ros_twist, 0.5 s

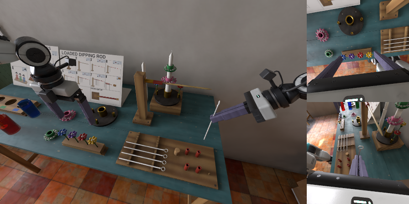R 507 -143 175, 0 71 -70, 95 -21 -21, 3. L 395 383 170, 0 0 -100, 0 -100 0, 128. Base. Camera 150 18 553, 71 16 -68, 22 -98 0

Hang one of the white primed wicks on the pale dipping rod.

right_twist: {linear: {x: 0.141, y: -0.007, z: 0.016}, angular: {x: 0.00, y: -0.35, z: 0.34}}
right_gripper: {position: 0.000}
left_twist: {linear: {x: 0.000, y: 0.000, z: 0.000}, angular: {x: 0.00, y: 0.00, z: 0.00}}
left_gripper: {position: 0.128}
cmd_vel: {linear: {x: 0.000, y: 0.000}, angular: {z: 0.000}}
